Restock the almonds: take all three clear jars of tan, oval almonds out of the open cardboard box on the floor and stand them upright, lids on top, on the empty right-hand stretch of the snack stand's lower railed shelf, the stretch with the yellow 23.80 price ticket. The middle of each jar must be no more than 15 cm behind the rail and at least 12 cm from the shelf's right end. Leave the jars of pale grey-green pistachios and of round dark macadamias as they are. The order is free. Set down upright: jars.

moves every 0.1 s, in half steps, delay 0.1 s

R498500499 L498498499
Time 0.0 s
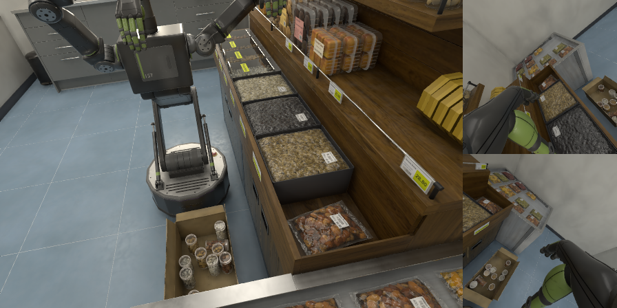C541 R426567469500600500518500402096t515488623i521606624m504606625r487607622l472604602e347539491 L526558495500600499484501599096t515512623i521394624m504394625r487393622l472396602e525558577

hold
Li501500500r500511501l500502501
Li502500500m501500500r500542494l502524507
Li502500500m502500500r502563467l506554496
Lr503551448l507561468
Lr502523457l505538455
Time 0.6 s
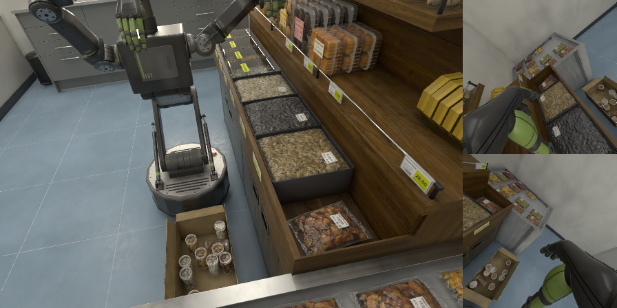C541 R426567469500600500518500402096t515488623i521606624m504606625r487607622l472604602e347539491 L526558495500600499484501599096t515512623i523395624m505394625r488438613l474423609e525558577

Ll501511465
Ll500500486
Lr500500498l501500497
R498494499 L496494498r500500498l501500498
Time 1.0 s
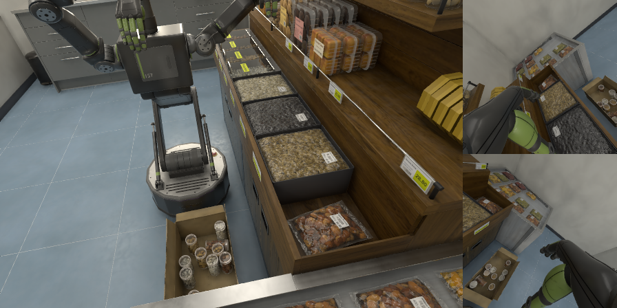C541 R426567469500600500518500402096t515488623i521606624m504606625r487607622l472604602e347539491 L526558495500600499484501599096t515512623i523394624m506394625r490460570l478462563e525558577

R498486499e502488501 L496486498r500500498e500488500
R496474498e500474500 L498474499r500500498l500500498e502476501
R496464498e500462500 L498464499r500500498e502466501
R498456499e502458501 L498454499l500500499e500458500
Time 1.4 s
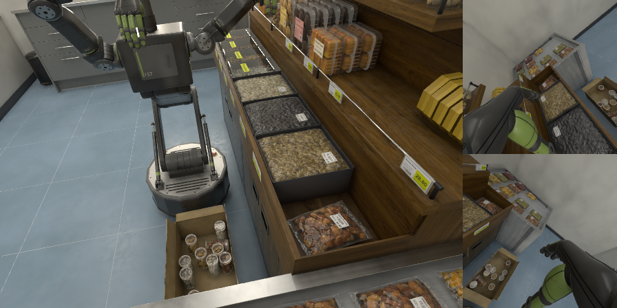C541 R426564469500600500518500402096t515488623i521606624m504606625r487607622l472604602e347536491 L526555495500600499484501599096t515512623i523394624m506394625r490461568l479462561e524555576

R498446499e506456502 L498444499l500499499e497452497
R498450499e504458502 L498450499r500499499e499456497
R498458499e502460501 L496458498e500460500
R498462499e502460501 L496460498e500462500
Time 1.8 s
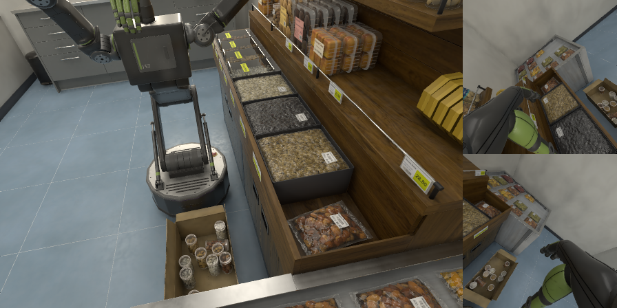C541 R426553469500600500518500402096t515488623i521606624m504606625r487607622l472604602e347526492 L526544495500600499483501599096t515512623i523394624m506394625r490460567l479461560e524545576

R498460499e502460501 L498458499e500462500
R498460499e501460498 L498460499e502462501
R498460499e501460498 L498460499e502462501
R496460498e500460500 L498460499e502462501
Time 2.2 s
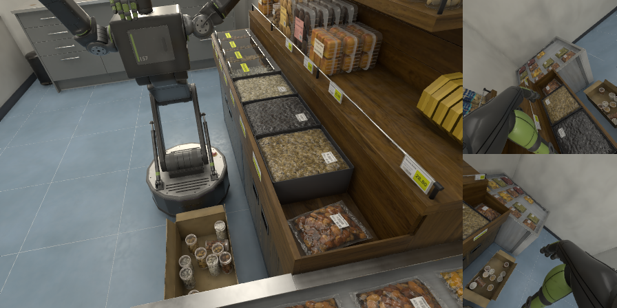C541 R426543469500600500518500402096t515488623i521606624m504606625r487607622l472604602e347515492 L526535495500600499484501599096t515512623i523394624m506394625r490460566l479461560e524534576

R496460500e500460500 L498458499e500460500
R497460501e502460501 L496458500e502462501
R498460499e502460501 L496458500e502462501
R498458499e502460501 L498458499e500460500
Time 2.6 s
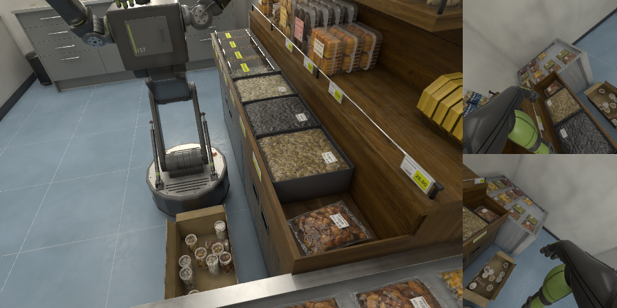C541 R426534469500600500518500402096t515488623i521606624m504606625r487607622l472604602e347507492 L526526495500600499484501599096t515512623i523394624m506394625r490460566l479461560e524525576

R497458501e503460499 L498458499e500460500
R497460501e503460499 L497460501e502462501
R498468499e501460498 L497466501e506468502
R498478499e499468497 L497476501e507476503
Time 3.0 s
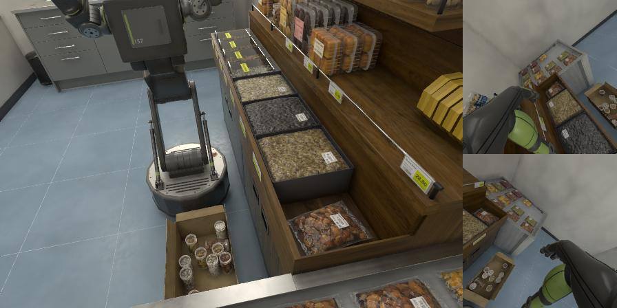C541 R426527469500600500518500402096t515488623i521606624m504606625r487607622l472604602e347500492 L526518495500600499484501599096t515512623i523394624m506394625r490460566l479461560e524518576

R497490501
R496496500
hold
L496494500
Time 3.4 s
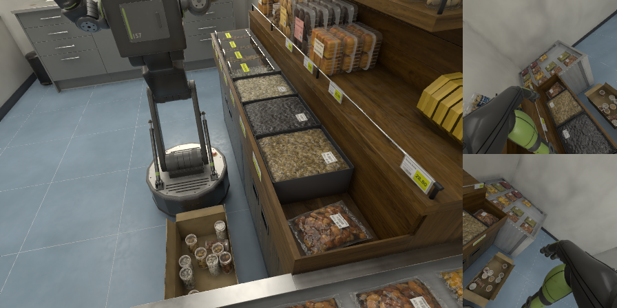C541 R426524469500600500518500402096t515488623i521606624m504606625r487607622l472604602e347496491 L526516495500600499484501599096t515512623i523394624m506394625r490460566l479461560e525515577

hold
R497498501 L496498500t500496501i500506501m500505500
L494512498500502500500t500488501i500515501m500512500
L493530495500506500500m500512500
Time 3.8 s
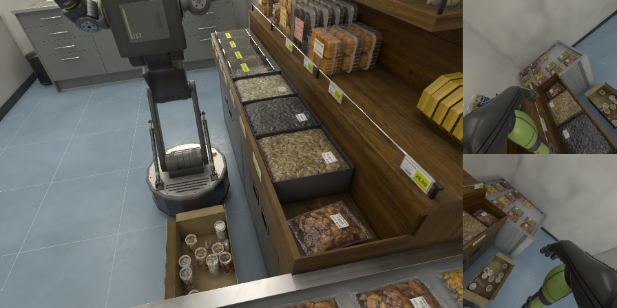C541 R426524469500600500518500402096t515488623i521606624m504606625r487607622l472604602e347496491 L526515495500600499484501599096t515511623i523396625m506395625r490460566l479461560e524515577

L490544494500508500500t500494500i501504500m500505500
L487554490500510500500t500495500i501501500m500505500
L483566489500514500500t500493501i500504500r500500499l500500499
L479580487500516500500t500497500i500502500r500500499l501500500
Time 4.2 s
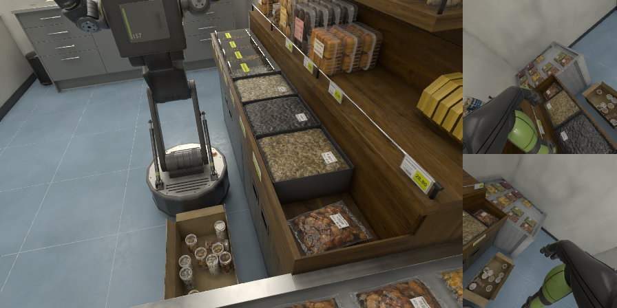C541 R426524469500600500518500402096t515488623i521606624m504606625r487607622l472604602e347496491 L524525493500600499489501599078t515500624i524407626m506406625r490460566l479461560e529522577

L479592483498520499500t500491500i500503500m500504500l500500499
L479598483499524497500t500501500i500499500m501500500r500500501l501500500
L477600482501526498500i500499500
L474596483500526500500m500499500l500500501
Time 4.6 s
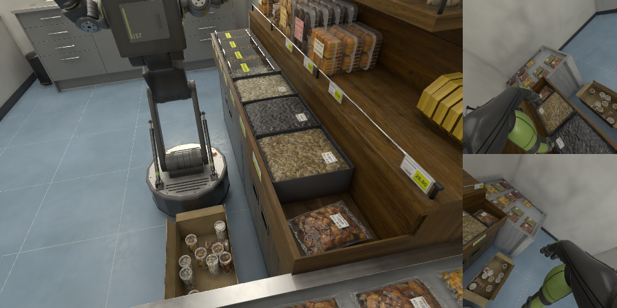C541 R426524469500600500518500402096t515488623i521606624m504606625r487607622l472604602e347496491 L520545490501600498505502600067t515493625i524411626m506411625r490460566l479461559e537540574

L473598481500528500500e519662415
L473600476499530497500e499642428
L471604475501528498500e486620455
L467598474501528498500r500500499
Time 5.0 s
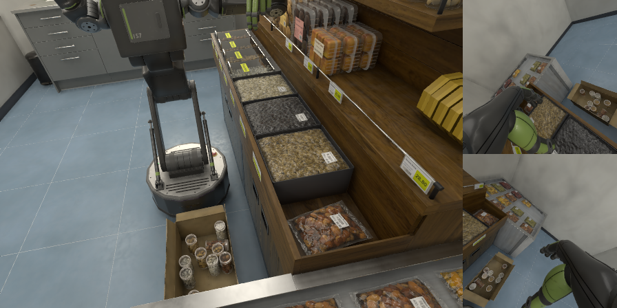C541 R426524469500600500518500402096t515488623i521606624m504606625r487607622l472604602e347496491 L514570484501600497529502596072t515497625i524410626m506409625r490460567l478461560e540577557

L465598469499528497500
L467596465499526497500
L464594462499524497500
L461590458498520499500
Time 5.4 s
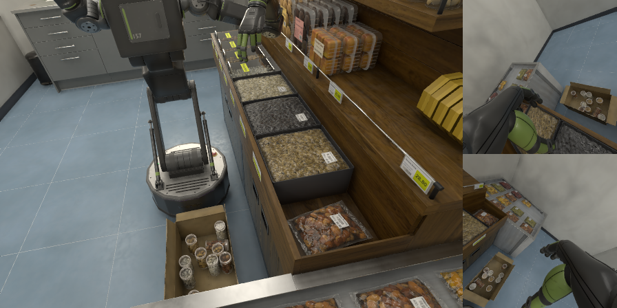C541 R426524469500600500518500402096t515488623i521606624m504606625r487607622l472604602e347496491 L508589478502600497545502589072t515497625i524410626m506409625r490460566l478461560e537588555

L459588453500518500500
L458584448500516500500
L456580443498510499500e467550459
L452578442498506499500
